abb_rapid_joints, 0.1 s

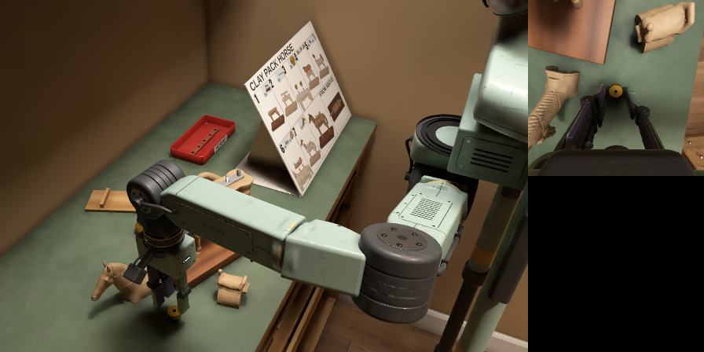R joints -92 107 92 104 73 85 -92, 608 306 56, -1 -1 -100, -99 16 1, 34. Torso joints 606. Base. Camera 228 809 792, 31 -74 -60, -91 -41 2
MoveAbsJ [-91.7,106.9,91.7,104.2,73.4,84.7,-92.1], vmax, fine, tool0;
g_MoveTo 33.6;
Set_torso [605.9];
Set_base [0.0,0.0,0.0];

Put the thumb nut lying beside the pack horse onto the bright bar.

MoveAbsJ [-91.8,106.9,91.8,104.3,73.6,84.2,-92.9], vmax, fine, tool0;
g_MoveTo 36.6;
Set_base [-0.1,0.0,0.0];
